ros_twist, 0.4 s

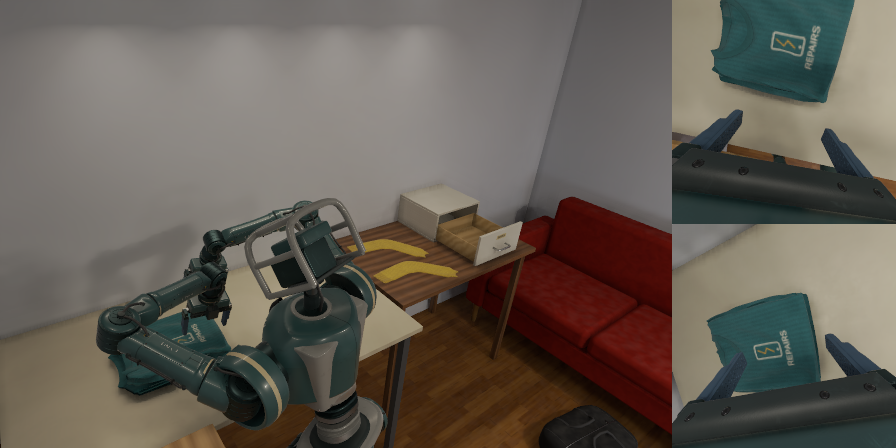R 557 -130 1015, 34 2 -94, -43 -89 -17, 110. L 404 10 1014, 26 0 -97, -42 -90 -12, 110. Base. Camera -463 753 1944, 44 -77 -46, -85 -52 5

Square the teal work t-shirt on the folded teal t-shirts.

right_twist: {linear: {x: -0.168, y: -0.048, z: 0.016}, angular: {x: -0.09, y: 0.06, z: 0.01}}
right_gripper: {position: 0.110}
left_twist: {linear: {x: -0.081, y: 0.029, z: 0.017}, angular: {x: -0.06, y: 0.02, z: 0.00}}
left_gripper: {position: 0.110}
cmd_vel: {linear: {x: 0.000, y: 0.000}, angular: {z: 0.000}}
